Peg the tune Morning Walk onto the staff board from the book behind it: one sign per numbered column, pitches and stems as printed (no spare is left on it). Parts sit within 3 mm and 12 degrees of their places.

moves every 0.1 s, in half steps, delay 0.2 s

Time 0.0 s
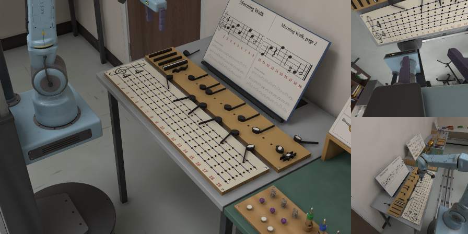C538 R477682617501600500554500416072e401615593

hold
B500495500
B500482500
B500467500
B500456500
B500453500
B500458500
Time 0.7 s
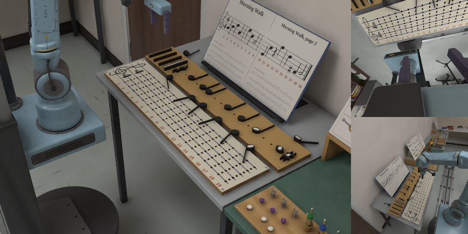C538 R485682605501600500554500416072e407615582

B500471500
B500488500
hold
hold
hold
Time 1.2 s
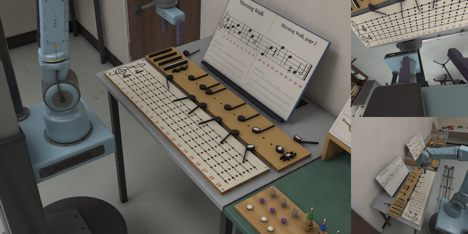C538 R490682596501600500554500416072e414615571

hold
hold
R500514510500500500460
R501530522500502500460
R500552540500504500460
R500570556500504500466
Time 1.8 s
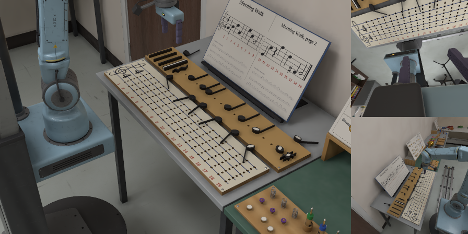C538 R490684598501600500554500416066e415615572

R499588572500504500500
R501598578500504500500
R500602580500506500500
R500602580500506500500
R500604582500506498500
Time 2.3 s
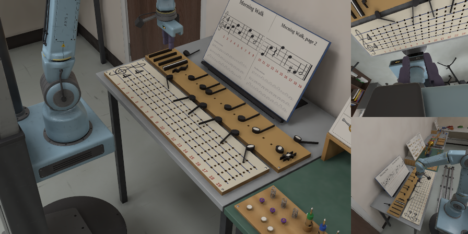C538 R491706615500600500551500414027e430618580

R500604582500506498500
R500604582
R502600580500504500500
R501594570500506500500
R501584560
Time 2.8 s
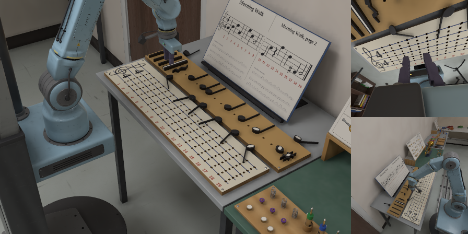C538 R491736639500600499546499411027e448629599

R502564542500504498500
R501546526
R499524512
hold
hold
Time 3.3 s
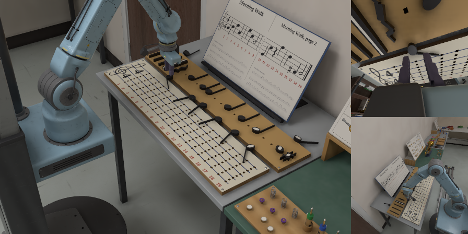C538 R491752649501600499543499410027e456639611

R500510502502500500500
R500520504
R500524502
R500522500
R502514498
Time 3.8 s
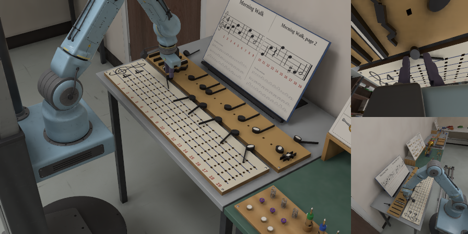C538 R491756650501600500543500410027e457640612

R502506496500500500490
hold
hold
R500500500500500500494
hold
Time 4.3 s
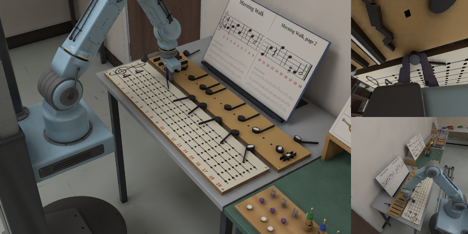C538 R491757649501600500543500410020e458641613

hold
R500498500
R500480500
R500460500
R494460496500512500500
R488474491500526500500
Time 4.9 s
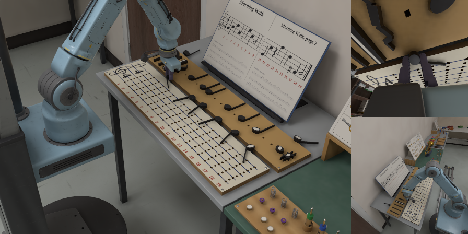C538 R491755649501600500543500410020e456639611

R479486485500548500500
R471490479500566500500
R465494474500584500500
R461500472500592500500
R463508474500584500500
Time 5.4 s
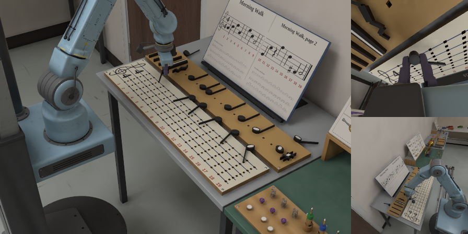C538 R485749645501600500493500400020e447634611

R471516479500570500500
R481522485500550500500
R486522489500532500500
R494514494498516500500
hold
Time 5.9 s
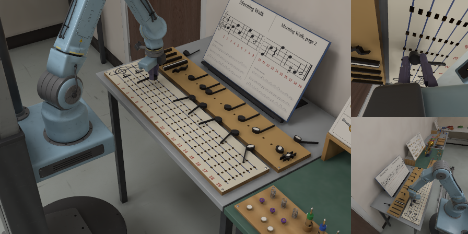C538 R478753640501600500441501419020e442633614

hold
R500500500
hold
R498502502500500502500
R498506502
R500508502500500502500
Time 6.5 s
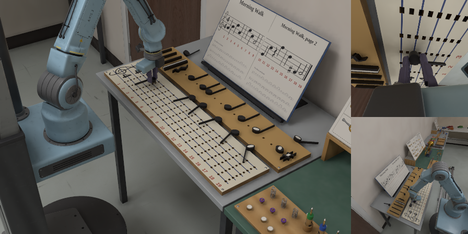C538 R477754640501600499438500422020e442634615

R500510502
R500510500
R500510500
R500510500
R500510500
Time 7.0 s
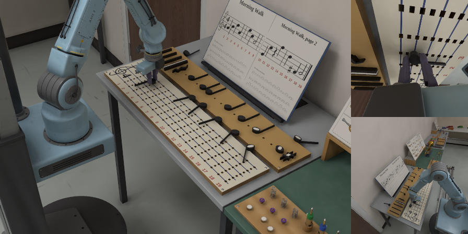C538 R477756640500600499438499422020e444635617

R500506500
hold
R500502500
hold
R500502500500500500510
R500502500500500500505
hold
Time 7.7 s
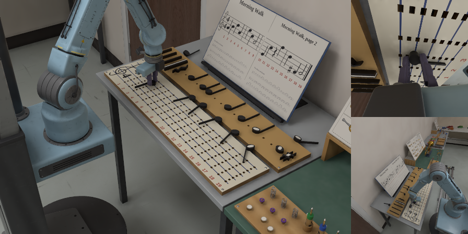C538 R477758640500600499438499422020e444636617

hold
R500496500
R500478500
R502460502
R512458511500492500500
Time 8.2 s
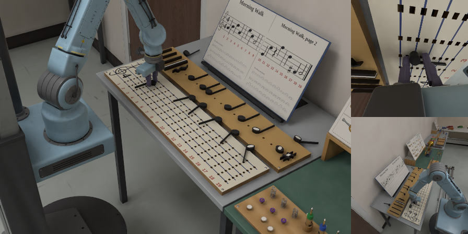C538 R477757640500600499438499422025e443635616

R525468523500480500493
R542480538500466500500
R558486553500454500500
R575492567500444500500
R581496574502438500500
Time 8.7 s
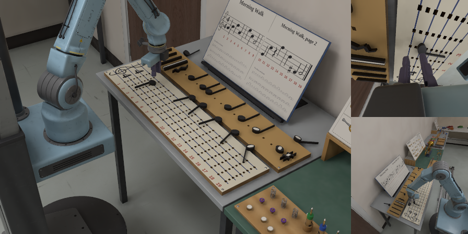C538 R484748646500600499454499411018e445635615

R577506567502440500500e563548515
R564514557502450500500
R544520540502466498500
R527522525500478498500
R512514511
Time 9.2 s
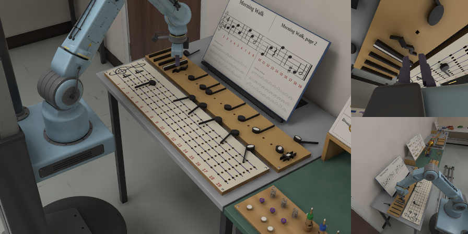C538 R504750664500600500505500400018e459647620

R504506504
R500500500502500500500
hold
hold
hold
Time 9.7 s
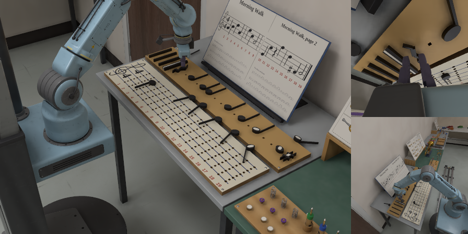C538 R506752665500600500510500400018e461649621

hold
hold
hold
R500500502
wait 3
R500512498
R498522498
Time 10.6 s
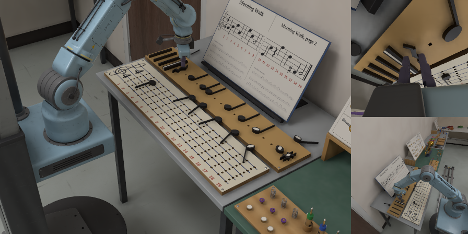C538 R505752666500600500510500400018e461649621

R500526498498500500500
R500524498
R500516496
R500506494500500500490
hold
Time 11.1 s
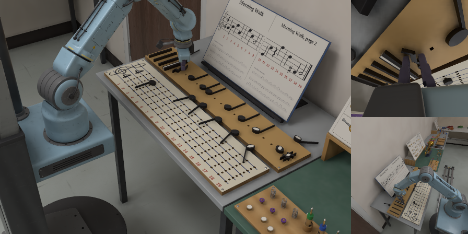C538 R505757665500600499510499400018e462652623

hold
hold
R500500500500500500496
R500500500500500500496
R500496500
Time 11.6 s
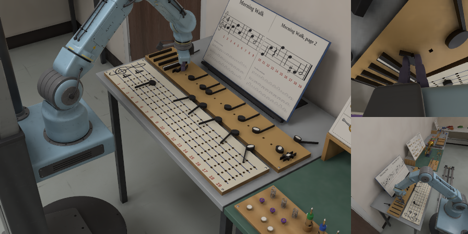C538 R505758664500600499510499400010e462652623

R500478500
R500460498
R501456484
R504464466
R507472438
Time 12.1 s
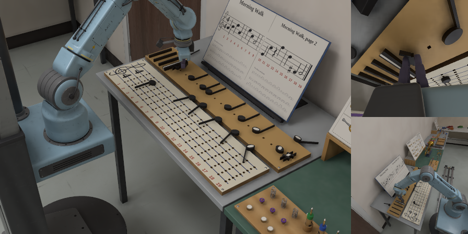C538 R505752664501600500510499400010e460648620

R510482414
R513488390
R513492378500500500500
R514496374
R514498372
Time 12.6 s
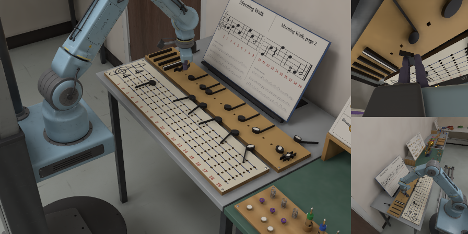C538 R508746639501600500510500400010e460639605

R514498374
R512498374
R514498372500500500500
R514500374
R514510374
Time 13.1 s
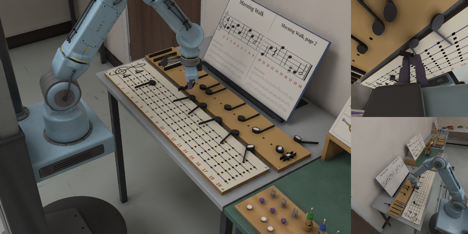C538 R511746608501600500510500401010e461633586

R514520374
R511522390
R510520410
R507522436
R504522460
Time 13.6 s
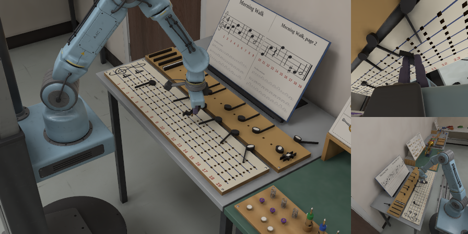C538 R515750573501600500510500401010e466634570

R503514480
hold
R500500500
hold
hold
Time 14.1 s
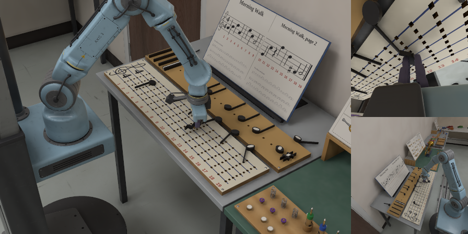C538 R516753568501600499510499401010e468636567

R500502500
R498506500
R498508498500498502500
R500510498
R500512500500500500500
R500512502
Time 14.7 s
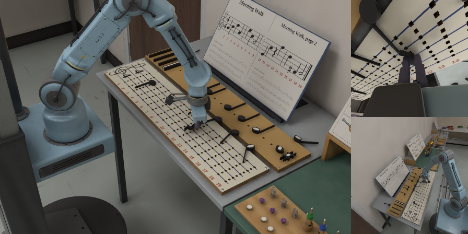C538 R516755568500600499511499401010e469637567

R500510500
R500512500
R500510500
R500506500
hold
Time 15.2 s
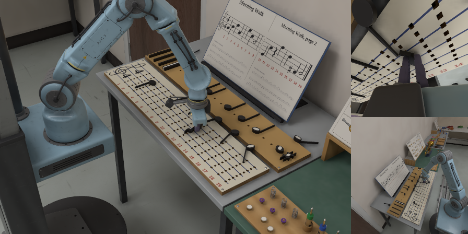C538 R516758568500600499511499401010e471639567

hold
R500502500500500500510
R500502500500500500505
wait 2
R500494500
R500476502
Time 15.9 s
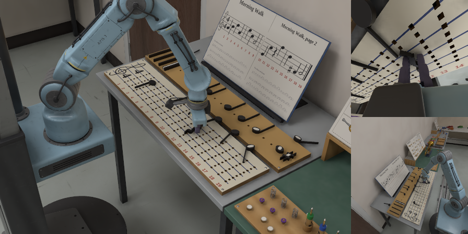C538 R516758568500600499511499401015e471639567

R500460506
R503458516500506500500
R509468530500512500512
R514478555500520500500
R517486577500528500500
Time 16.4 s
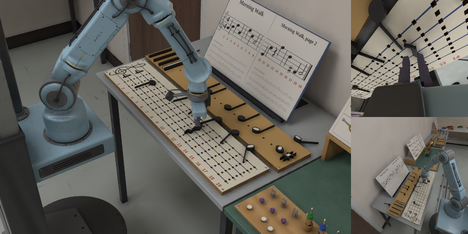C538 R517749573500600499504499400018e466635570

R522492593500534500500
R524496599500536500500
R522504593500534500500e512518557
R519512575500528500500
R514520551500520500500
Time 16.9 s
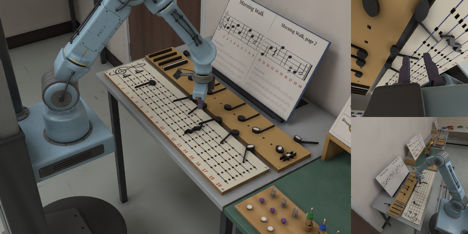C538 R522748595500600499476499403027e467637585

R509522532500512500500
R503514514
hold
R500500500
hold
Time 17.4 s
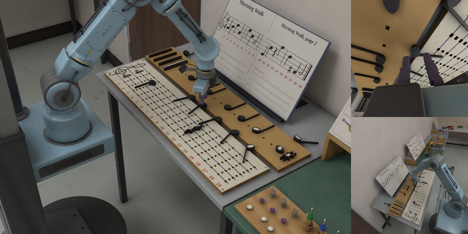C538 R524751603500600499466499406027e470641591

R500504500
R500514500
R500524500
R500526498500502500500
R500522498
R498514496
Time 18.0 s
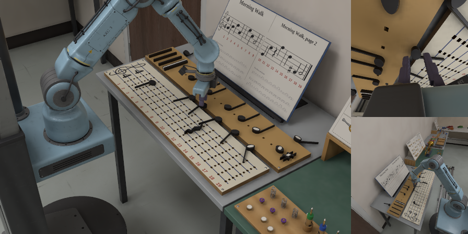C538 R524756603500600499466499406027e472643592

R498506496
hold
hold
R500500500500500500490
hold
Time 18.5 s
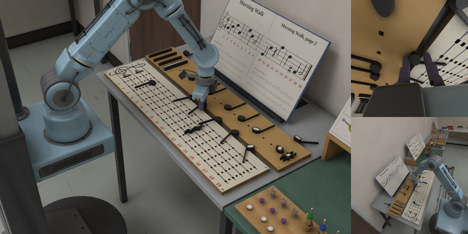C538 R524758602500600499465499406027e473644592

hold
R500500500500500500494
hold
hold
R500496500
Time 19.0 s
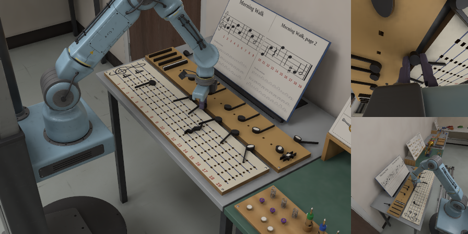C538 R524758602500600499465500406020e473644592

R500476500
R498460496
R493462484500504500500
R485474467500512500500
R475484443500522500500
R467490422500528500500
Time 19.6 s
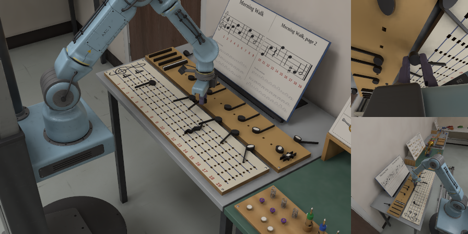C538 R522750599500600499462500408020e468639589

R464504414500530500500
R465516424500528500500
R474522445500520500500
R484522465500512500500
R493514484
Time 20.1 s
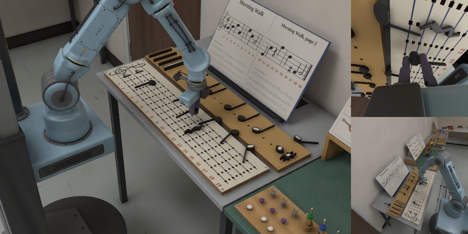C538 R514751580501600500441500419020e466635581

R498504496498502500500
hold
hold
hold
R502502500
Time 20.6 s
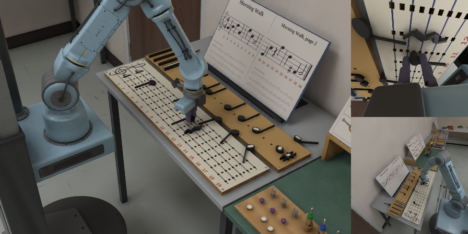C538 R513754577501600499438500421020e466636580

R502506500500500502500
R500508498
R500510500
R500510500
R500512500
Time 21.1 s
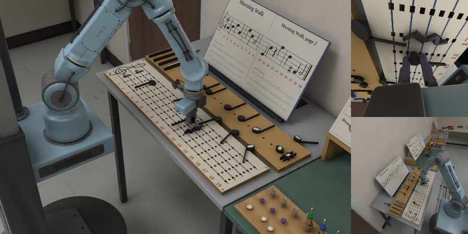C538 R513756577500600499438499421020e468637580

R500512500
R500510500
hold
hold
R500500500500500500510
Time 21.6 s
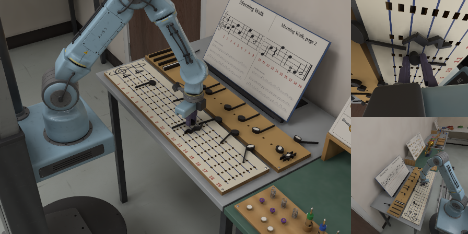C538 R513758577500600499438499421020e469638580

R500500500500500500505
hold
hold
hold
R500488500
R502468502
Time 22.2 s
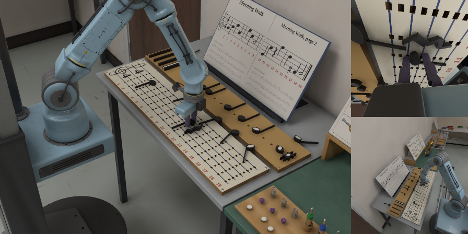C538 R513758577500600499438499421025e469638580

R510458502502502500500
R524462505500504500503
R546476506500506500500
R569484513500508500500
R582494512500510500500
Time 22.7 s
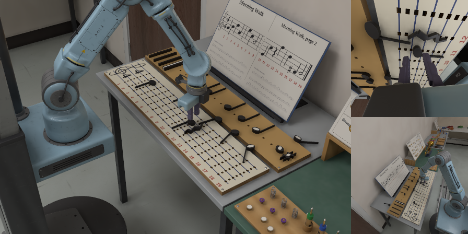C538 R518749578500600499436499423028e466636581

R582502512500512498500
R566512509500510498500
R544520506500506500500
R524518505
R510508502
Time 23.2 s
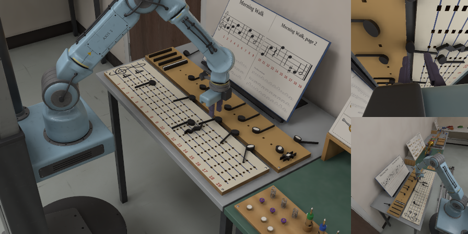C538 R537751581500600499430499429028e476645584

hold
R500500500
hold
R498508498
R498520498
R498526498
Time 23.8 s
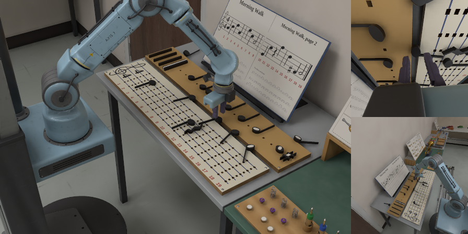C538 R538752581500600499430500429028e478646584

R498526498
R498518498
R498510496
hold
hold
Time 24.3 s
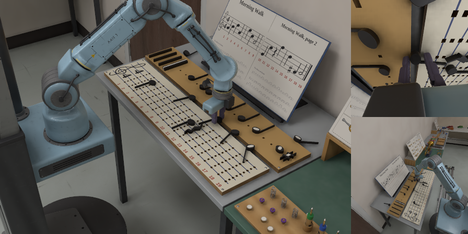C538 R537758580500600499430499429028e480649584

R500500500500500498489
hold
R500500500500500500500
hold
R500500500500500500494
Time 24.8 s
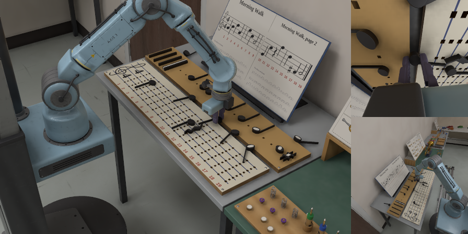C538 R537758580501600499429500429020e480649584

hold
hold
R500486500
R500466500
R496460494500498500500
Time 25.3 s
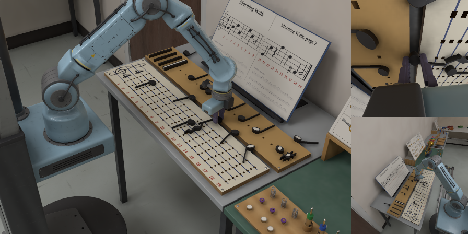C538 R537757580501600499429500429020e479648584

R493470482500494500500
R486486463500490502500
R476500447500486502500
R476512447500488500500
R484520463500492500500
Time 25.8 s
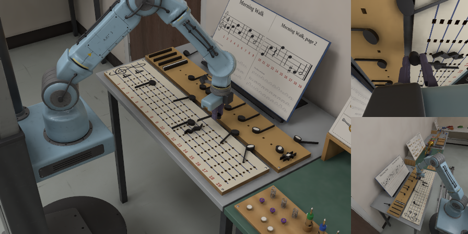C538 R534751573500600499435499424020e475643579

R491518484500494500500
R496508494
R498500498
hold
hold
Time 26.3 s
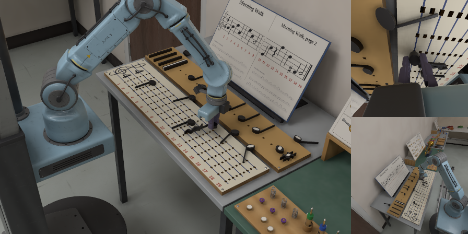C538 R531754568500600499438500421020e476643575

R500502500
R500504498
R500506498
R500510498
R500512500
R500510500
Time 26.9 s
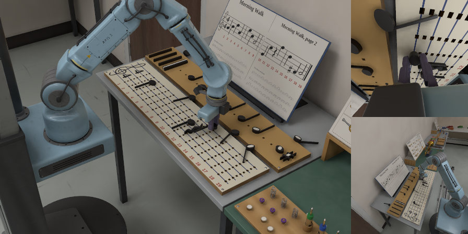C538 R531755567500600499438500421020e477644575

R500510500
R500512500
R500510500
hold
hold
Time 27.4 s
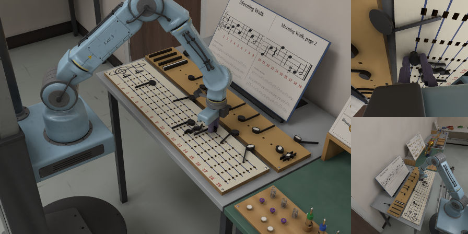C538 R531758567500600499438500421020e478646575

R500502500500500500510
R500502500500500500505
hold
hold
R500494500
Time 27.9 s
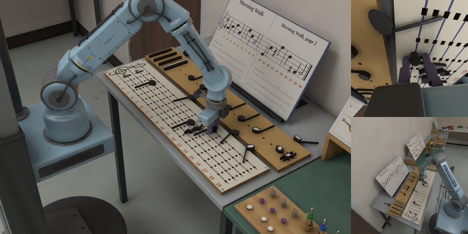C538 R531758567500600499438500421025e478646575

R500476500
R506460500500498500500
R520460497500490500500
R538472492500478500503
R563482485500464500500
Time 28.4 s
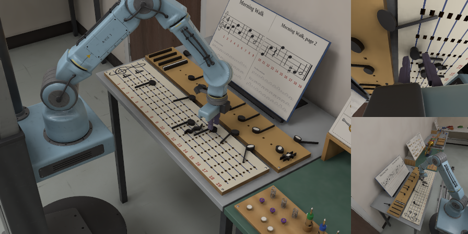C538 R534751567501600499443500418025e476643575

R575494483500456500500
R563510487500464500500
R538518492500478500500
R518514497500490500500
hold
